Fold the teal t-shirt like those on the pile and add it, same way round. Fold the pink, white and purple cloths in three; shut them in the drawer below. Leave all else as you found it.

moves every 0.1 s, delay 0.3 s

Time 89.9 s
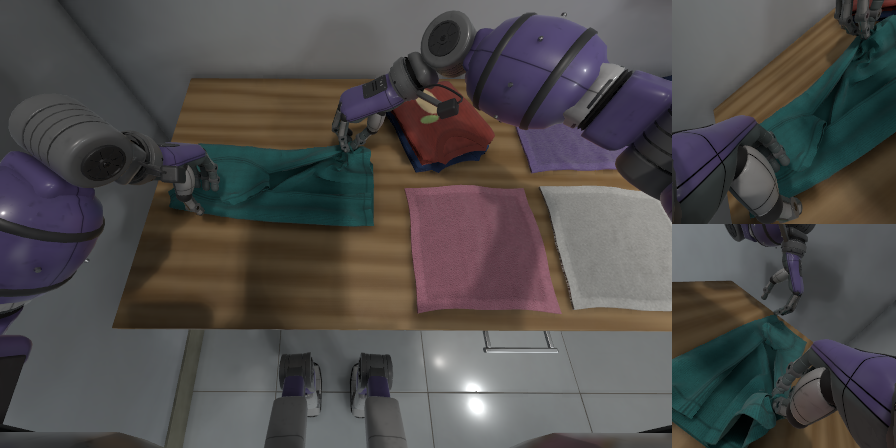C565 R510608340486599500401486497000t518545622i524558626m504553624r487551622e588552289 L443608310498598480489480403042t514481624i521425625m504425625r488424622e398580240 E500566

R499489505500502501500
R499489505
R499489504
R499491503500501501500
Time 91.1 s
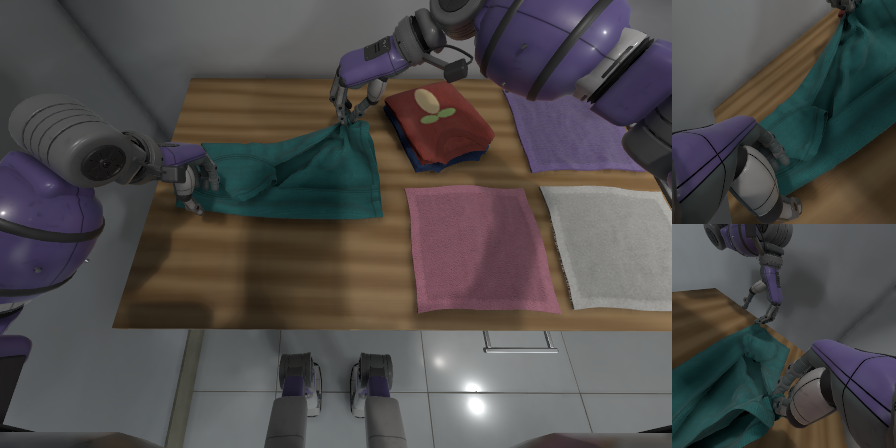C565 R509597346483599500401483501000t518545622i524558626m504553624r487550622e587548292 L443608310498598480489480403042t514481624i521425625m504425625r488424622e398580239 E500566

hold
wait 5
R500502503
R500504505
R499505506
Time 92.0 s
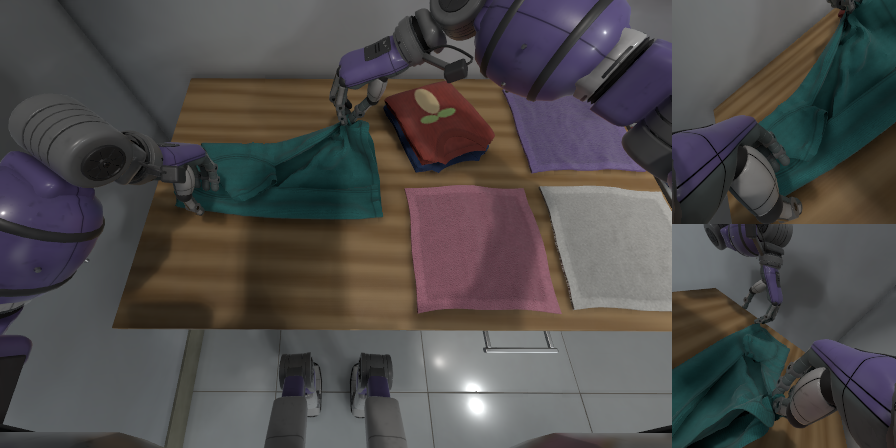C565 R509597346483599500401483501000t518545622i524558626m504553624r487550622e587548292 L443608310498598480489480403042t514481624i521425625m504425625r488424622e398580239 E500566

R499505507
R500506507
R500507507
R500507508
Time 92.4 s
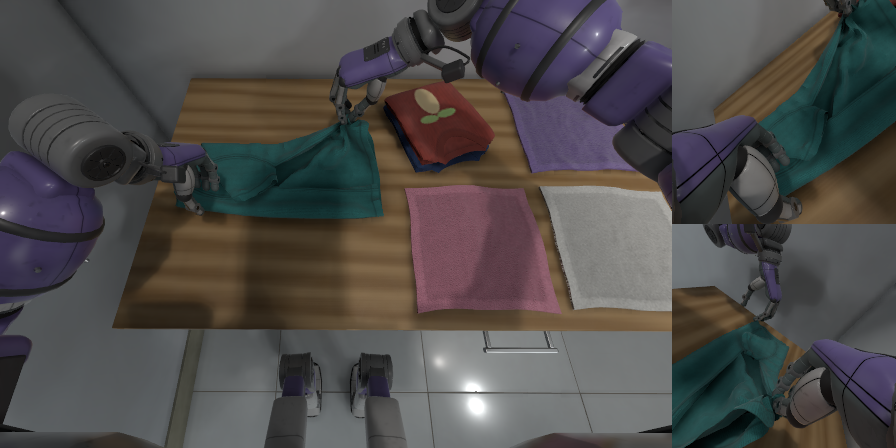C565 R509599348483599500401483501000t518545622i524558626m504553624r487550622e585549292 L443608310498598480489480403042t514481624i521425625m504425625r488424622e398580239 E500566

R500507508
R500508508
R500509507
R500510507500500499500
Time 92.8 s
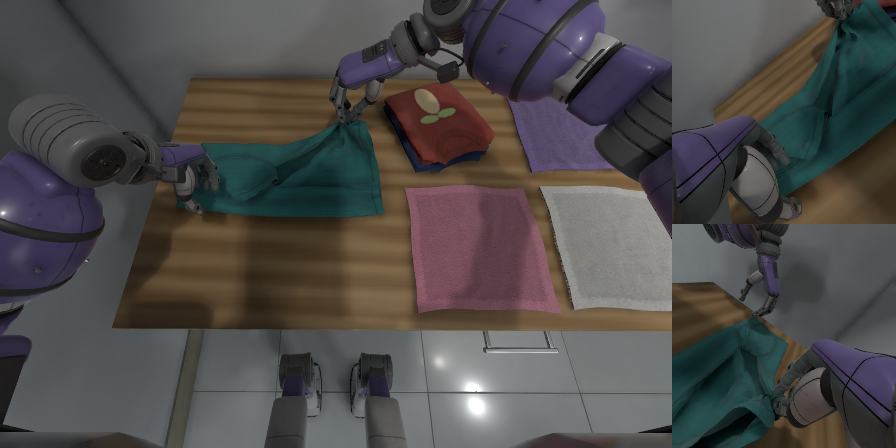C565 R509602351483599500401483501000t518545622i524558626m504553624r487550622e582550293 L443608310498598480489480403042t514481624i521425625m504425625r488424622e398580239 E500566

R500511507
R500513508
R500514508e489502503
R500516507
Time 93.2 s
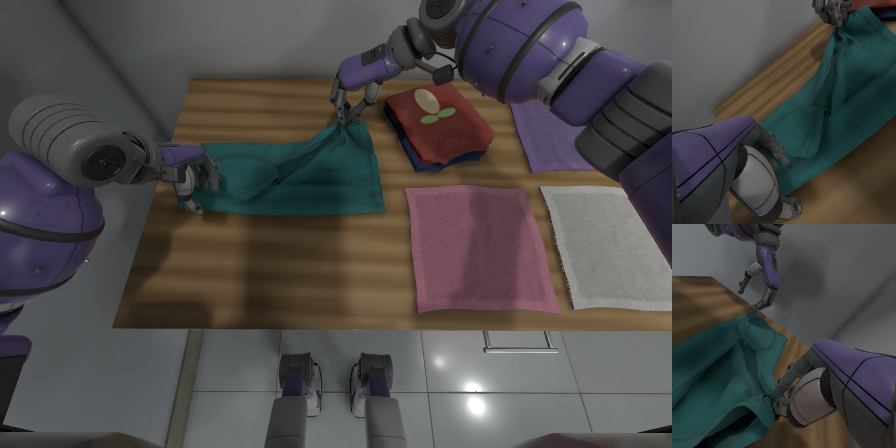C565 R509605354483599500401483500000t518545622i524558626m504553624r487550622e578552295 L443608310498598480489480403042t514481624i521425625m504425625r488424622e398580240 E500566

R500516507
R501516506
R501513506501500499500
R501508503
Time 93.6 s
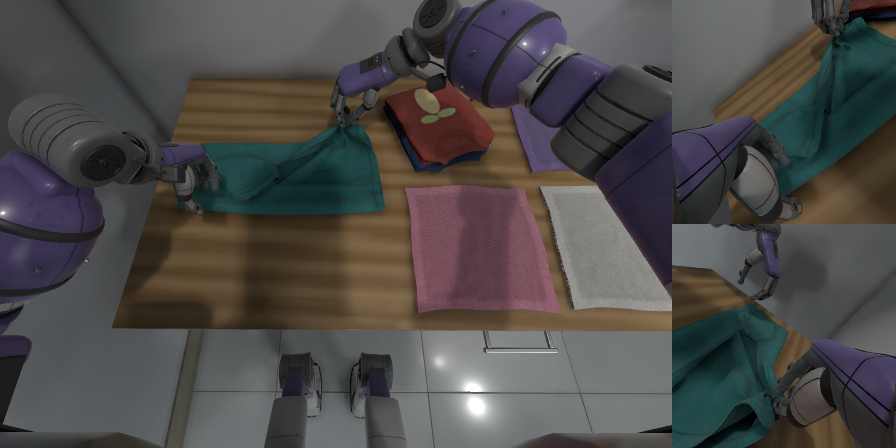C565 R509612357483599500401483501000t518545622i524558626m504553624r487550622e573553296 L443608310498598480489480403042t514481624i521425625m504425625r488424622e398580240 E500566

R500504501
R501499497
R501496494
R501493490
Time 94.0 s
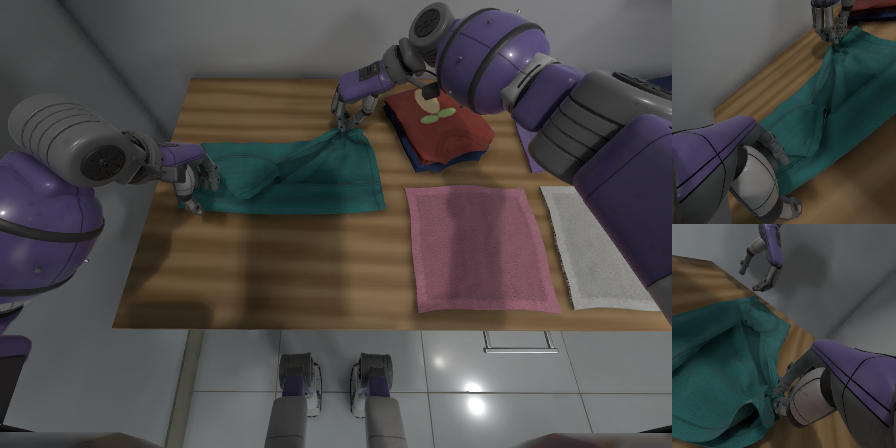C565 R509616359484599501401484500000t518545622i524558626m504553624r487550622e568555297 L443608310498598480489480403042t514481624i521425625m504425625r488424622e398580239 E500566

R501492487
R501492486
R501493486
R501495486499500500500
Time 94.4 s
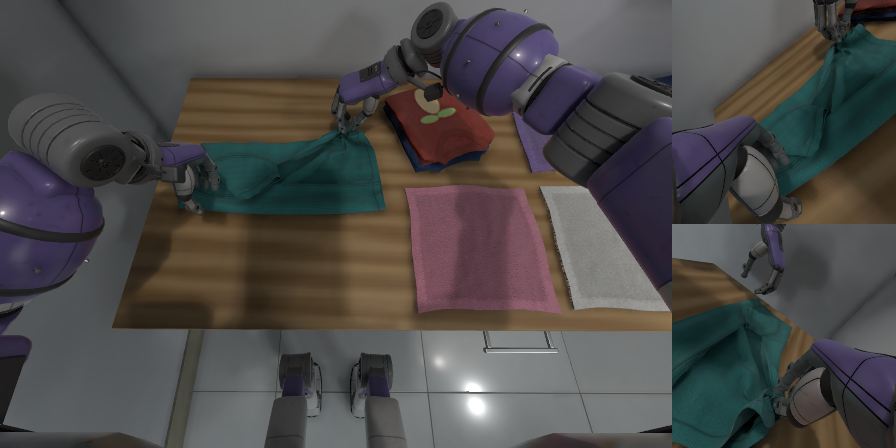C565 R510614356484599501401484501000t518545622i524558626m504553624r487550622e572555295 L443608310498598480489480403042t514481624i521425625m504425625r488424622e398580239 E500566

R501497486
R501500487e512497496
R502502487
R502503487
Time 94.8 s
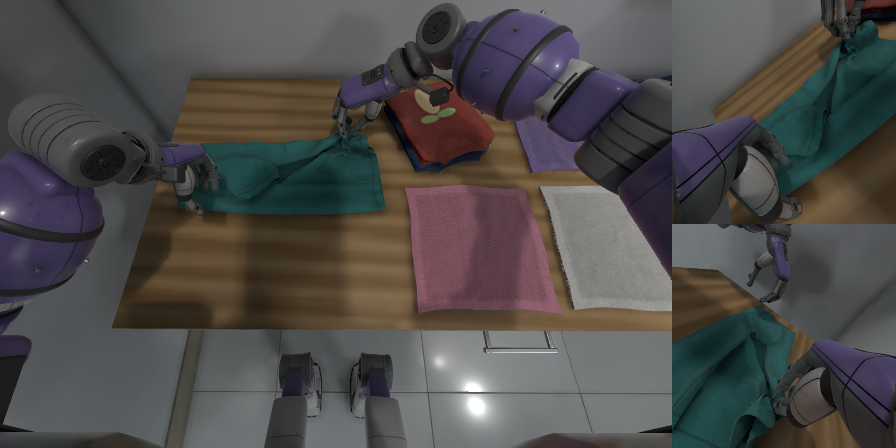C565 R510612350485599500401485501000t518545622i524558626m504553624r487550622e580555293 L443608310498598480489480403042t514481624i521425625m504425625r488424622e398580240 E500566

R501504487500500499500
R501504488
R501504488
R502505489
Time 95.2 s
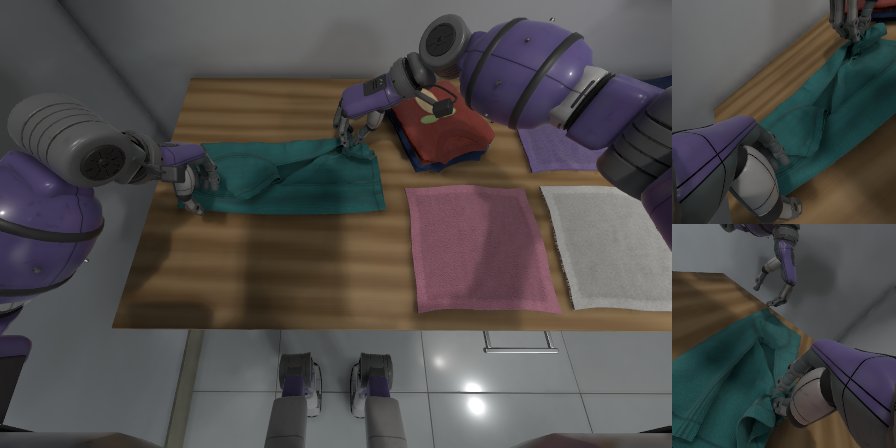C565 R511612344485599500401485501000t518545622i524558626m504553624r487550622e584554290 L443608310498598480489480403042t514481624i521425625m504425625r488424622e398580240 E500566

R501505491
R501505492
R501506492
R501507493
